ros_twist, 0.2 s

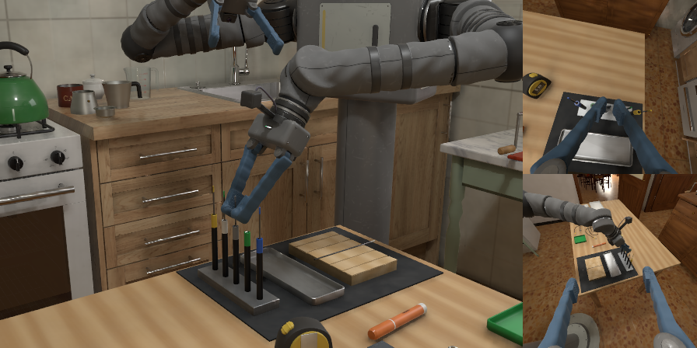R 422 -89 379, 51 61 -61, 82 -56 13, 124. L 708 82 140, 54 -22 -81, -38 -93 0, 13. Camera 1451 603 459, -81 -52 -27, -54 84 0

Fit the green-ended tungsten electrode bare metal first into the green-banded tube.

right_twist: {linear: {x: 0.000, y: 0.000, z: 0.000}, angular: {x: 0.00, y: 0.00, z: 0.00}}
right_gripper: {position: 0.124}
left_twist: {linear: {x: -0.026, y: -0.002, z: 0.120}, angular: {x: 0.00, y: 0.00, z: 0.00}}
left_gripper: {position: 0.013}
